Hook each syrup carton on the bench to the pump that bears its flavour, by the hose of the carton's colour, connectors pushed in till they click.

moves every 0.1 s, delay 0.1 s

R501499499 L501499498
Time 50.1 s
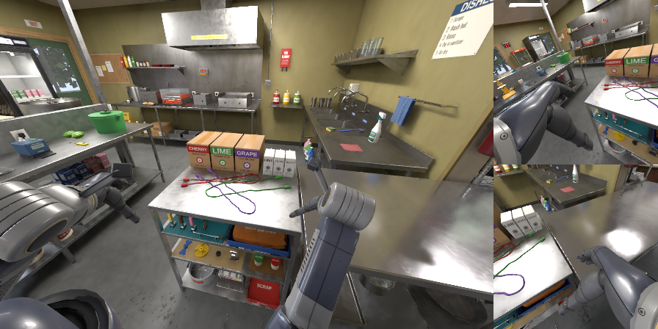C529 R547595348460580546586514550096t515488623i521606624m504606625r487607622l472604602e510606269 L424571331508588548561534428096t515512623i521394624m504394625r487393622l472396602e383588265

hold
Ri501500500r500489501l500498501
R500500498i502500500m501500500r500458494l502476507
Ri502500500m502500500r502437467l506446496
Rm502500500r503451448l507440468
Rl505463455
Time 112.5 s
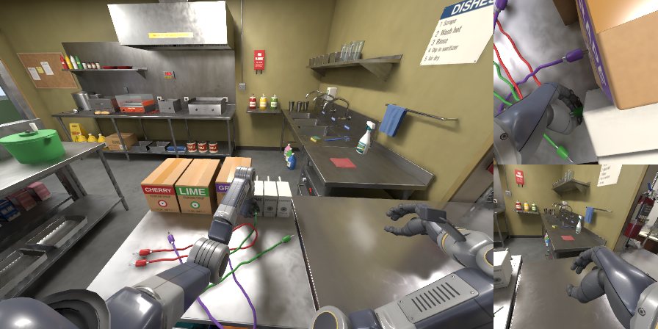C529 R601591332480580557564467570030t515524624i523569626m506569625r490540566l479539560e546616278 L510643394564573521572432516013t512466624i525438626m506438626r490457556l478458551e474609316

Lt500503500i499497500m501497500
Lt500503500i499496500m500497500
Lt502508500i499494499m500492499r500502503l501502503
Li500496499r500501503l500501503
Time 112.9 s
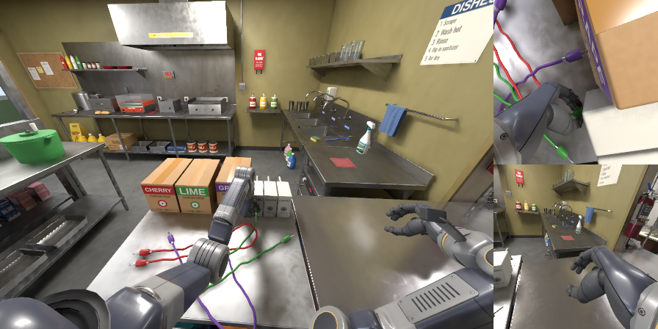C529 R601591332480580557564467570030t515524624i523569626m506569625r490540566l479539560e545616278 L510642394565573522572432515021t512470624i524433626m507433626r490457556l478458551e474609315

Li500498499m500497499r500502506l501502505
Lt501501501m500502501r500501503l500501503
Li500501500m500503501
Lr500500502l500500502
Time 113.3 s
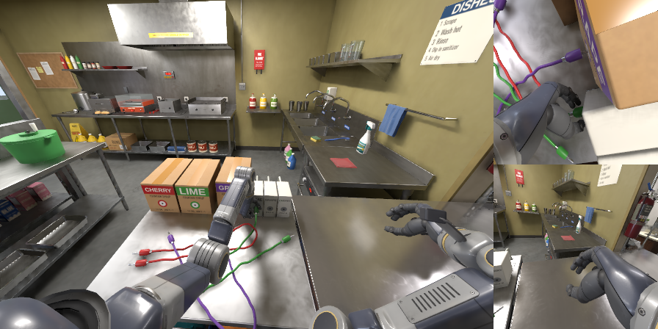C529 R601591332480580557564467570030t515524624i523569626m506569625r490540566l479539560e545616278 L510642394565573522572432515031t514476624i524430625m507429625r490459561l478460556e474609315

hold
L500499498r500500502
L498497497r500500502l500500502
L491489494r500500502
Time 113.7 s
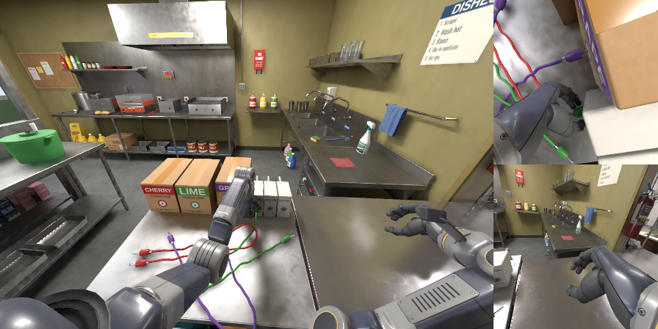C529 R601591332480580557564467570030t515524624i523569626m506569625r490540566l479539560e545616278 L510642394565573522572432515029t514475625i524431625m507431626r490459564l478460558e474609315

L484480488501501501500l501500501e490505499
L487474472504507504500r500501501
L495473458507513507500r500501501
L508481458509517510500
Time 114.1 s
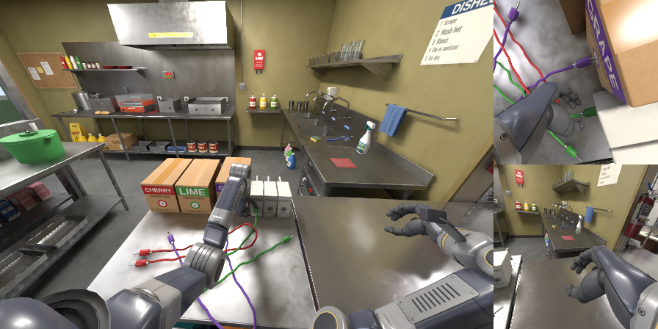C529 R601591332480580556564467570030t515524624i523569626m506569625r490540566l479539560e546616277 L505634385563575520575435507029t514475625i524431625m507431626r490459566l479460559e470616310

L519490465510520512500
L525498474511521513500
L527502480511521512500
L527503482511521512500
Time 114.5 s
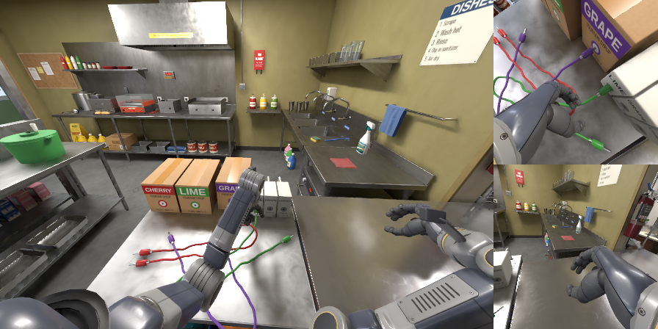C529 R601591332480580557564467570030t515524624i523569626m506569625r490540566l479539560e545617278 L513631371554583515583451474029t514475625i524431625m507431626r490460566l479460559e471622305

L527503481511520512500
L526504482511520511500
L525506482511520511500
L522511485511520512500e495507493
